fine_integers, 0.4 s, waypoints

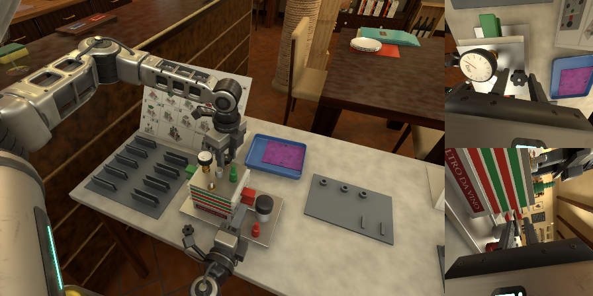R 426 80 96, 86 51 0, 1 0 100, 21. L 473 215 149, 0 0 -100, 97 25 0, 40. Base. Camera 192 -179 662, 40 59 -70, 82 -57 -1
42599,7967,9610,9089,15974,15959,2142,47290,21505,14941,-19239,-24821,38,4011,0,0,0

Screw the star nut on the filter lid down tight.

42571,8003,9685,9089,15926,16002,2142,47367,21553,14944,-16874,-26486,38,4011,5,-4,-1
